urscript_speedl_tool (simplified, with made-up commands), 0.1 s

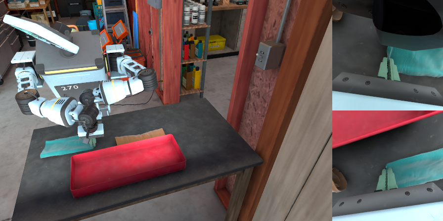R -367 767 823, -14 98 16, -96 -9 -27, 2. L -391 767 893, -3 98 -22, -96 -8 -25, 5. Base. Camera 782, 0 57 82, 100 0 0

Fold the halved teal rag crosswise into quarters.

right: speedl(in_tool([-0.010, 0.040, -0.046, 0.04, 0.02, -0.02]), a=5)
right: rq_move(254)
left: speedl(in_tool([0.008, 0.037, -0.047, 0.05, 0.03, 0.00]), a=5)
left: rq_move(250)
set_base([0.000, 0.000, 0.00])
